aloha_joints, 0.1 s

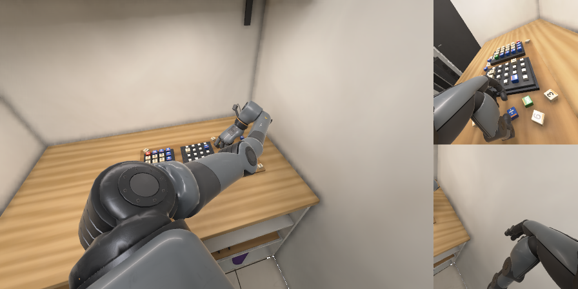R joints 95 68 -53 136 85 -98 89, 449 -54 408, 0 0 -100, 100 -1 0, 96, tips 17 -13 122, 29 106 123, 6 107 125, -18 107 121. L joints 60 13 65 31 -66 -109 153, 532 509 45, 4 20 -98, 100 -2 3, 15, tips 17 -24 107, 26 -68 109, 6 -44 75, -13 -40 66. Torso joints 665. Base. Head 50 42. Camera 104 64 607, 48 57 -67, 76 -65 0
[1.049, 0.224, 1.129, 0.547, -1.153, -1.909, 2.663, 0.16, 0.017, -0.024, 0.107, 0.026, -0.068, 0.109, 0.006, -0.044, 0.075, -0.013, -0.040, 0.066, 1.657, 1.185, -0.926, 2.368, 1.488, -1.712, 1.550, 1.00, 0.017, -0.013, 0.122, 0.029, 0.106, 0.123, 0.006, 0.107, 0.125, -0.018, 0.107, 0.121, 0.665, 0.000, 0.000, 0.000, 0.868, 0.730]

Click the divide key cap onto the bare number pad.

[1.047, 0.228, 1.131, 0.534, -1.148, -1.901, 2.670, 0.16, 0.017, -0.024, 0.108, 0.026, -0.068, 0.109, 0.006, -0.044, 0.075, -0.013, -0.040, 0.066, 1.658, 1.184, -0.926, 2.368, 1.488, -1.712, 1.550, 1.00, 0.017, -0.013, 0.122, 0.029, 0.106, 0.124, 0.006, 0.107, 0.125, -0.018, 0.107, 0.121, 0.665, 0.000, 0.000, 0.000, 0.867, 0.729]
